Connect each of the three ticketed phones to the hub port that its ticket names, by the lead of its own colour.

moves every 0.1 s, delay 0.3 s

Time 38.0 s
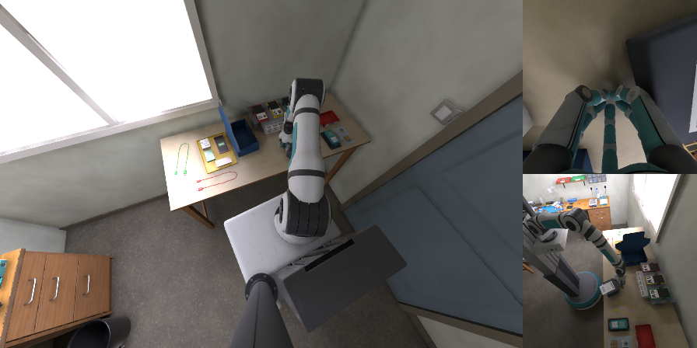C562 R540737427501600499450500414015t500486646i514496647m513512648r491512647l487495647e535592367

R491474504i498499500m496499499
R492464497i496499499m494499499
R493457492i495499499m494500499
R493454486500501500500t500497500i500499499m498503499r498502500l497499500
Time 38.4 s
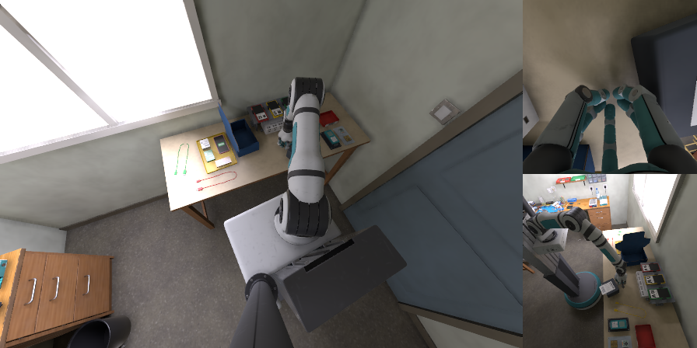C562 R537733430500600500450500413016t500486646i519496648m515512648r491512647l487495647e533588366

R494454477500502500500t500493500i505498499m502506500r496505500l494498500
R494456468500503500500t500490500i509497500m505508500r494508500l491497500
R495458462500503500500t500489500i511496500m507509500r493509500l489497500
R496462462499503500500t500490500i510497500m506508500r494509500l490497500
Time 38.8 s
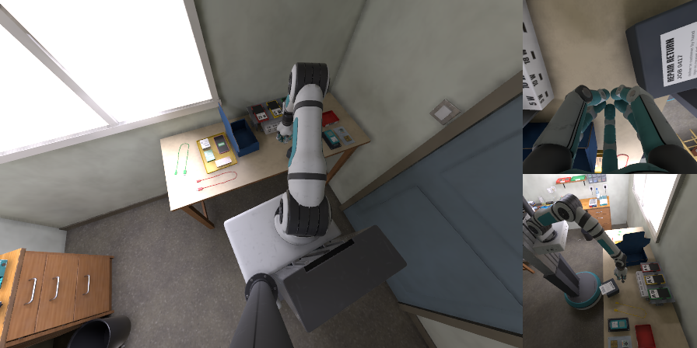C562 R535714426500600500449500414015t500484646i515495647m509513646r491512647l486495647e531570359

R497468466499503501500t500494500
R498477475499503501500
R500489488l498499500
R500497497m501501500
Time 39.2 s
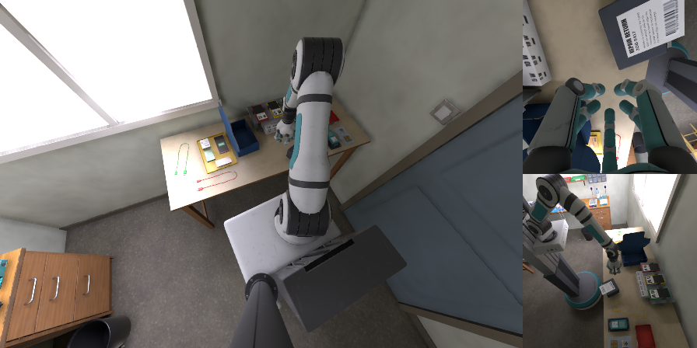C562 R533697411500600501446501416039t500472646i526492646m516522646r484522646l475492646e530553346

hold
R501499499
hold
hold
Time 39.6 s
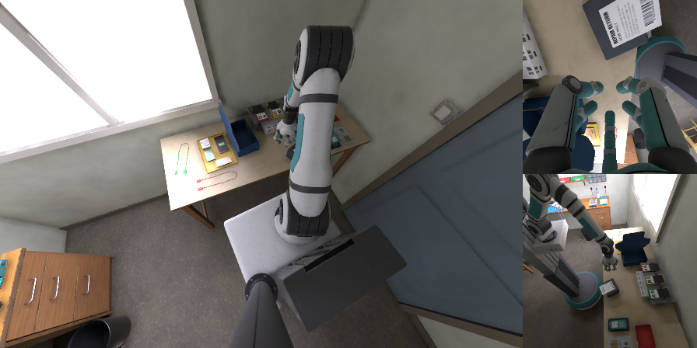C562 R532693406500600500444500417044t500470646i528491646m517524647r483524647l472491646e530550343

R501499500
R501499500
hold
hold
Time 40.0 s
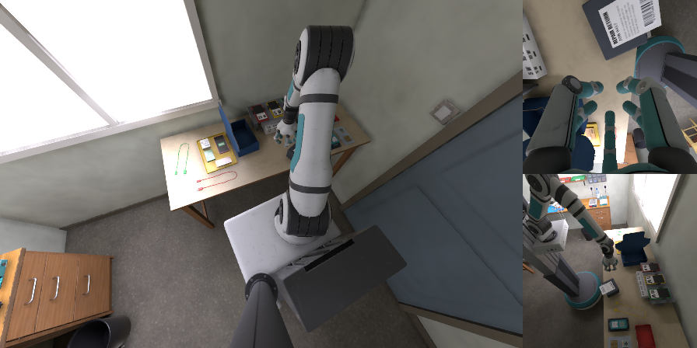C562 R532693406500600500444500417044t500470646i528491646m518524647r483524647l472491646e530550343

B501502500
B503511500
B507526500
B511540500
B514550501
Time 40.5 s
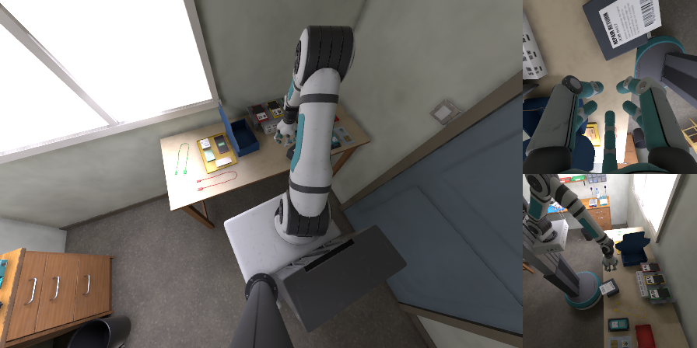C562 R532693406499600500444500417044t500470646i528491646m518524647r483524647l472491646e528550343

B515555501
B515555500
B514550500
B511540500
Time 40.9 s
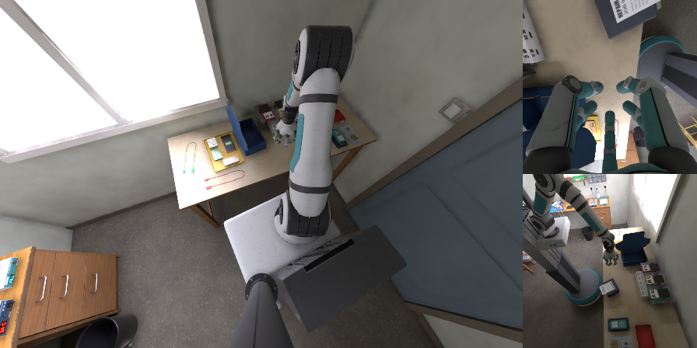C562 R531693406499600500444500417044t500470646i529491646m518524647r483524647l472491646e529550343

B507526500
B503511500
R505500500500500500500
hold
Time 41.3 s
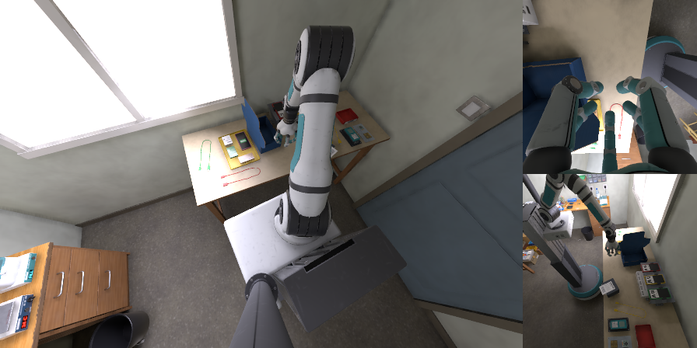C562 R533693406500600500444500417044t500470646i529491646m518524647r483524647l472491646e531550343

hold
hold
hold
hold
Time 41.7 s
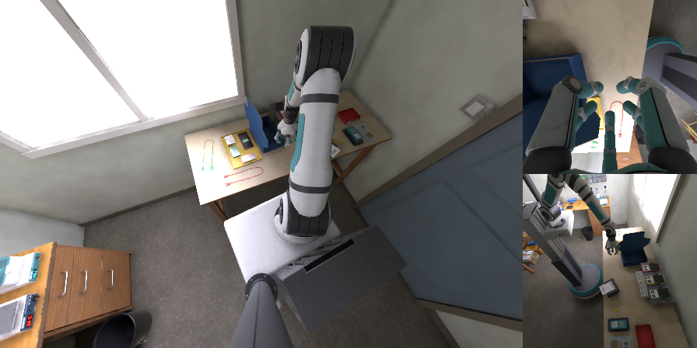C562 R532693406500600500444500417044t500470646i529491646m518524647r483524647l472491646e529550343

hold
hold
R496486499500498500500
R489471498501496500500
